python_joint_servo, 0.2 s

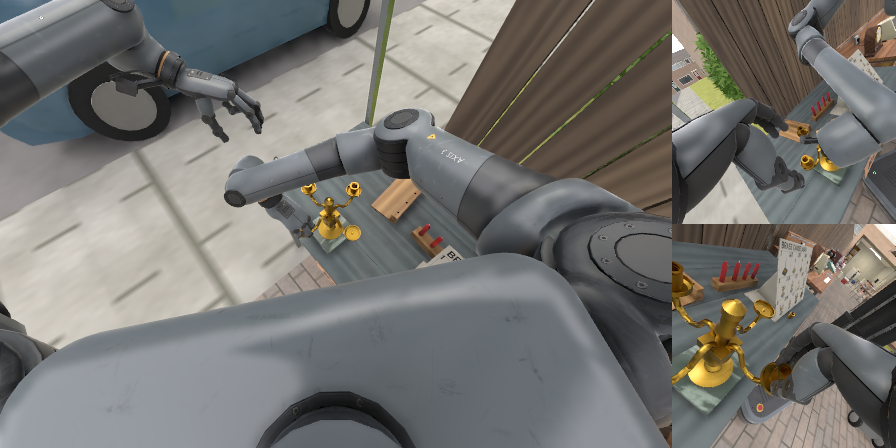R joints 71 8 -91 77 97 -99 -136, 394 39 209, 1 -4 -100, -76 -65 1, 23, tips 17 27 124, 25 66 125, 6 67 125, -13 40 67. L joints 74 63 -69 85 140 -72 -59, 553 129 447, -26 -19 -95, 0 98 -20, 67, tips 17 -5 124, 27 -88 125, 6 -88 125, -13 -41 67. Torso joints 843. Base. Head -11 66. Camera 108 -11 835, 40 -8 -91, -19 -98 0
right.servo_j([1.231, 0.148, -1.585, 1.340, 1.694, -1.734, -2.379])
right.gripper.move(0.023)
right.move_thumb(0.017, 0.027, 0.124)
right.move_index(0.025, 0.066, 0.125)
right.move_middle(0.006, 0.067, 0.125)
right.move_ring(-0.013, 0.040, 0.067)
left.servo_j([1.286, 1.098, -1.205, 1.480, 2.451, -1.259, -1.027])
left.gripper.move(0.067)
left.move_thumb(0.017, -0.005, 0.124)
left.move_index(0.027, -0.088, 0.125)
left.move_middle(0.006, -0.088, 0.125)
left.move_ring(-0.013, -0.041, 0.067)
torso.move(0.843)
base.move(0.000, 0.000, 0.000)
head.move(-0.193, 1.152)

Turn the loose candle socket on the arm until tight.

right.servo_j([1.231, 0.147, -1.585, 1.338, 1.694, -1.734, -2.380])
right.gripper.move(0.007)
right.move_thumb(0.017, 0.033, 0.122)
right.move_index(0.025, 0.063, 0.124)
right.move_middle(0.006, 0.062, 0.123)
right.move_ring(-0.013, 0.040, 0.065)
left.servo_j([1.286, 1.098, -1.205, 1.479, 2.451, -1.260, -1.028])
